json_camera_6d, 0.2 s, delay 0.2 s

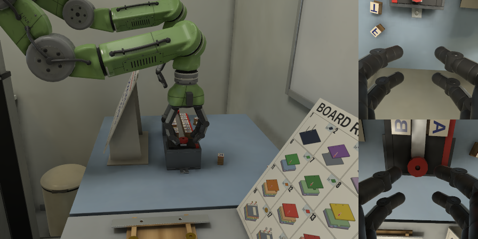R 16 46 814, -1 94 35, 98 -5 17, 37, tips 18 -26 146, 18 26 147, -18 25 146, -18 -25 146. L -26 -134 1111, -2 94 35, -99 3 -14, 36, tips 19 26 146, 18 -26 147, -18 -26 146, -18 26 147. Base. Camera 434, 2 -93 -36
{"right": {"position": [0.016, 0.046, 0.814], "rotation": [-0.176, -0.350, 0.920, 0.984, -0.051, 0.169], "gripper": 0.037, "thumb": [0.018, -0.026, 0.146], "index": [0.018, 0.026, 0.147], "middle": [-0.018, 0.025, 0.146], "ring": [-0.018, -0.025, 0.146]}, "left": {"position": [-0.026, -0.134, 1.111], "rotation": [0.144, 0.353, -0.924, -0.989, 0.031, -0.142], "gripper": 0.036, "thumb": [0.019, 0.026, 0.146], "index": [0.018, -0.026, 0.147], "middle": [-0.018, -0.026, 0.146], "ring": [-0.018, 0.026, 0.147]}, "base": [0.000, 0.000, 0.000]}

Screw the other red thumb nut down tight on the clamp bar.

{"right": {"position": [0.022, -0.004, 0.745], "rotation": [-0.176, -0.350, 0.920, 0.984, -0.050, 0.169], "gripper": 0.036, "thumb": [0.018, -0.026, 0.146], "index": [0.018, 0.026, 0.147], "middle": [-0.018, 0.025, 0.146], "ring": [-0.018, -0.025, 0.146]}, "left": {"position": [-0.031, -0.192, 1.139], "rotation": [0.144, 0.357, -0.923, -0.989, 0.028, -0.144], "gripper": 0.036, "thumb": [0.019, 0.026, 0.146], "index": [0.018, -0.026, 0.146], "middle": [-0.018, -0.026, 0.146], "ring": [-0.018, 0.026, 0.147]}, "base": [0.000, 0.000, 0.000]}
